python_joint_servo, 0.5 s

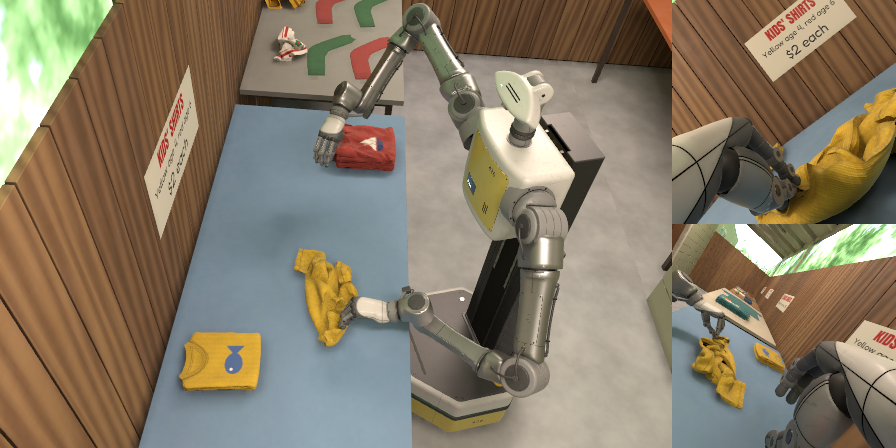R joints 60 105 -100 124 26 22 43, 494 -360 221, 26 34 -90, 54 73 43, 39, tips 14 23 134, 25 78 135, 6 79 135, -12 79 132. L joints 12 48 -58 114 -40 -42 86, 552 152 49, 54 -17 -82, -79 25 -57, 0, tips 18 -49 133, 27 -56 136, 5 -41 130, -11 -51 131. Torso joints 742. Base. Camera 877 1109 1590, -19 -64 -74, -97 23 4
right.servo_j([1.050, 1.839, -1.751, 2.159, 0.461, 0.387, 0.742])
right.gripper.move(0.039)
right.move_thumb(0.014, 0.023, 0.134)
right.move_index(0.025, 0.078, 0.135)
right.move_middle(0.006, 0.079, 0.135)
right.move_ring(-0.012, 0.079, 0.132)
left.servo_j([0.217, 0.829, -1.006, 1.990, -0.697, -0.734, 1.503])
left.gripper.move(0.000)
left.move_thumb(0.018, -0.049, 0.133)
left.move_index(0.027, -0.056, 0.136)
left.move_middle(0.005, -0.041, 0.130)
left.move_ring(-0.011, -0.051, 0.131)
torso.move(0.742)
base.move(0.000, 0.000, 0.000)

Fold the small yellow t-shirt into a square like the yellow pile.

right.move_middle(0.006, 0.078, 0.135)
right.move_ring(-0.011, 0.079, 0.131)
left.servo_j([0.282, 0.962, -1.042, 2.117, -0.515, -0.719, 1.426])
left.move_thumb(0.024, -0.089, 0.107)
left.move_index(0.017, -0.026, 0.120)
left.move_middle(0.005, -0.038, 0.128)
left.move_ring(-0.012, -0.052, 0.131)
